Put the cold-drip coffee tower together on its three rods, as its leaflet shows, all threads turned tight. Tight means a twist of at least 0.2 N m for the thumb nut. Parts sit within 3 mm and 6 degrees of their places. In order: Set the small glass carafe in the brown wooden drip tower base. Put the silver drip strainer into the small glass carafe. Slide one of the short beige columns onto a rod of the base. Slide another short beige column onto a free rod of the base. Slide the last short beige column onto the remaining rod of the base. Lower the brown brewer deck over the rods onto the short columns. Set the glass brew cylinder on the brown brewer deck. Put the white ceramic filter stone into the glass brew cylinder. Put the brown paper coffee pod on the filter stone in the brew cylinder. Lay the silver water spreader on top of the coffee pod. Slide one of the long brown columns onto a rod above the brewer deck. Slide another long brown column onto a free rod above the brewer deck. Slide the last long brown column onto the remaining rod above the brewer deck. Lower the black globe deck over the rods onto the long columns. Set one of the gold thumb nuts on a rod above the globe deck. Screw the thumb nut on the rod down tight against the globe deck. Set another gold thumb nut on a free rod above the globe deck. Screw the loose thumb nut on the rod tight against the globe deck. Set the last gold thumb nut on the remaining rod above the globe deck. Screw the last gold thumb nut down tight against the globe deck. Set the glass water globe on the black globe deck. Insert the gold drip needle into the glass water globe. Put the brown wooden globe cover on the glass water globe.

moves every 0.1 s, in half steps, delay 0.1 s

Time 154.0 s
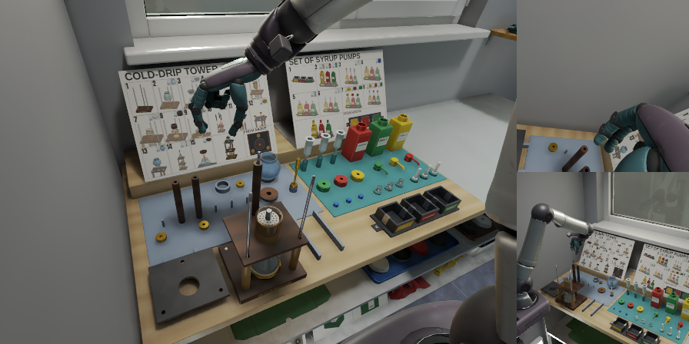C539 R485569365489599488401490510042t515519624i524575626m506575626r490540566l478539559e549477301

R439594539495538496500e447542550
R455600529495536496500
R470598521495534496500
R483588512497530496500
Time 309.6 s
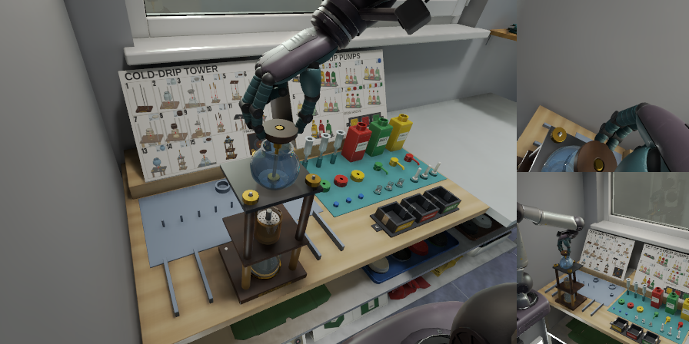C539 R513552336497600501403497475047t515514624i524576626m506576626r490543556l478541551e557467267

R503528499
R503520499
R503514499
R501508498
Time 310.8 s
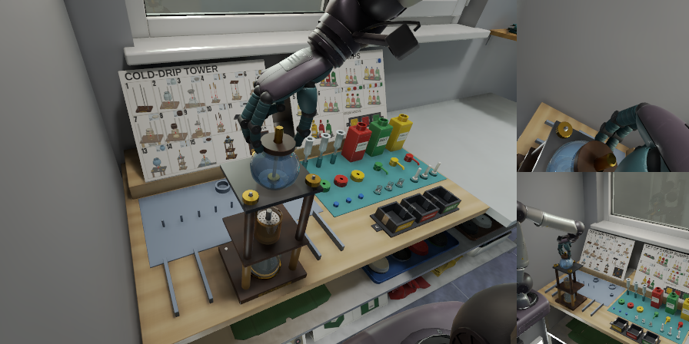C539 R513557336497600501403497475051t515512624i523578626m506577626r490543556l478541551e557467269

Rt500492500i500511500m500512500l500499503
Rt500496500i500506500m500507500r500498507l501498506
R503496499r500499504l500499503
R503480499r500500504
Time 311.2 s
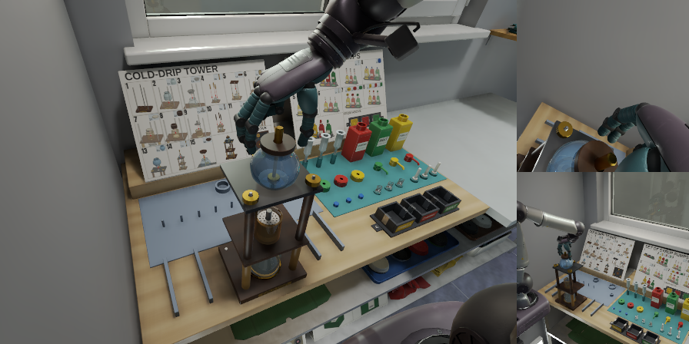C539 R513557336497600501403497475072t515503625i523590626m506590626r490541560l478540554e557467269

R503460499r500500502l500500502
R502434501r500500502
R505416507r500500502
R515416534l501500501
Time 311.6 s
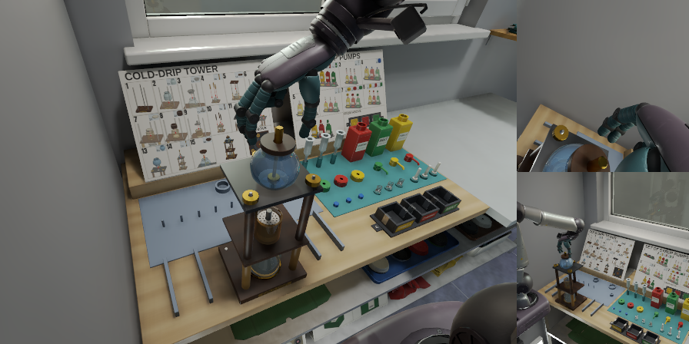C539 R513552336497600501403497475071t515503625i523590626m506590626r490541564l478540558e557467267

R528430562498500499500r500499501l501500501
R535454584
R536472586496500500500
R532482576
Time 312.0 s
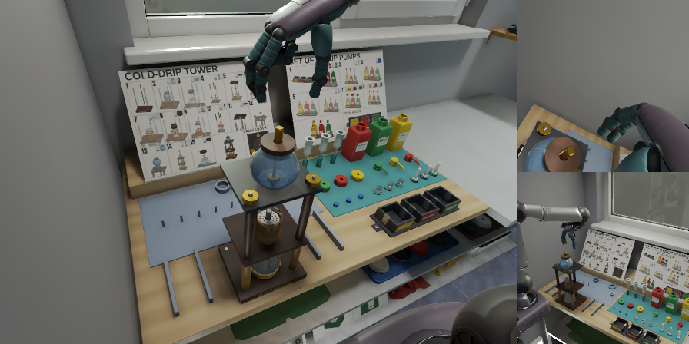C539 R517539345497600501403497475071t515503625i523590626m506590626r490540566l479540559e557468271

R528486562
R521490544
R515492529
R508496515
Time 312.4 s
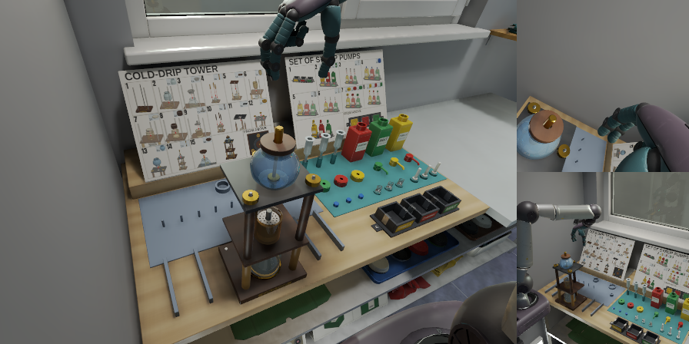C539 R522536358497600499403497475071t515503625i523590626m506590626r490540566l479540559e558470283

hold
hold
hold
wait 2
R502498496
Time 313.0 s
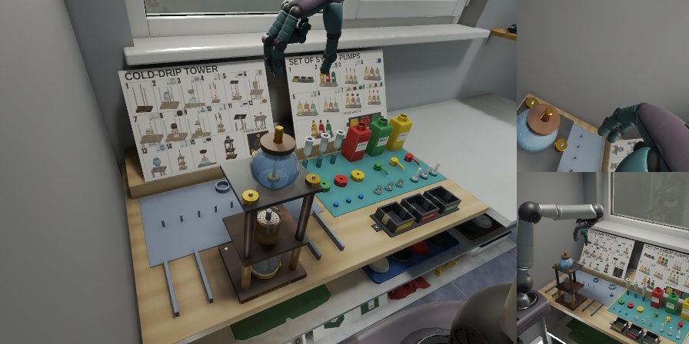C539 R522536360497600499403497475071t515503625i523590626m506590626r490540566l479540559e559470285

R500498496
hold
hold
hold
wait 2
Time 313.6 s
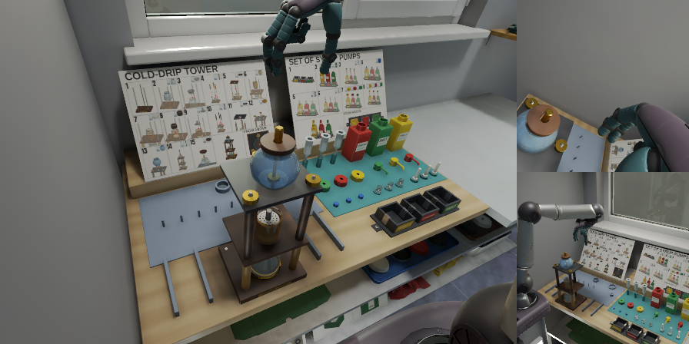C539 R522536360497600499403497475071t515503625i523590626m506590626r490540566l479540559e558470284

hold
hold
hold
hold
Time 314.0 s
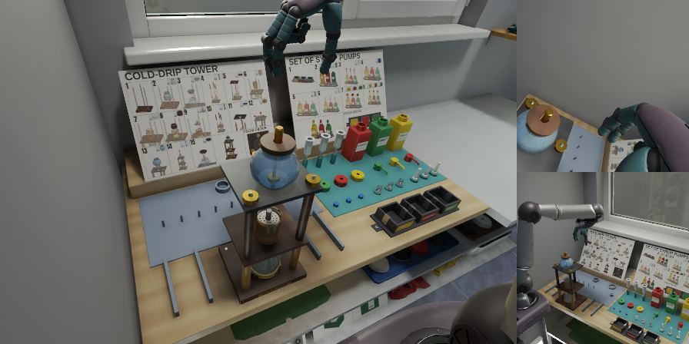C539 R522536360497600499403497475071t515503625i523590626m506590626r490540566l479540559e558470284

hold
hold
hold
hold
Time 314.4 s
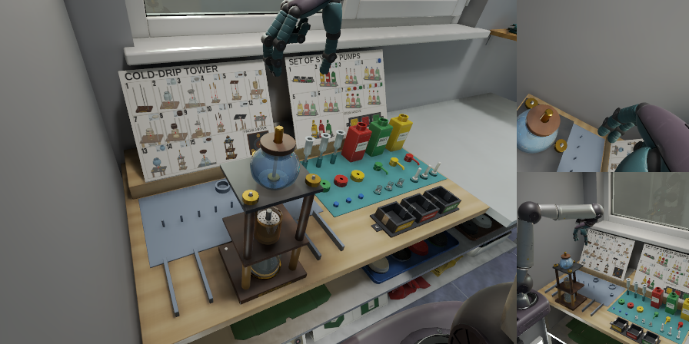C539 R522536360497600499403497475071t515503625i523590626m506590626r490540566l479540559e558470284

done
